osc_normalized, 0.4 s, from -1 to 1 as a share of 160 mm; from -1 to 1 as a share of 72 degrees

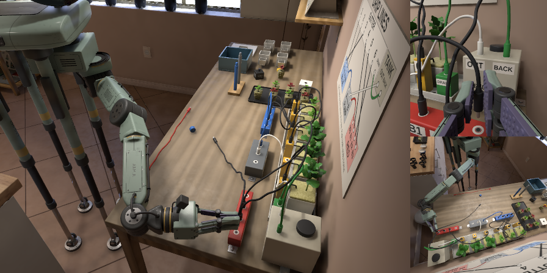R 699 -672 93, 100 -4 -3, -4 -100 2, 10. Base. Camera 610 -1104 724, 4 78 -63, 100 -6 -1

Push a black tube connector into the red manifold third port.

[0.001, 0.000, -0.025, 0.000, 0.000, 0.000, 1.00, 0.000, 0.000, 0.000]
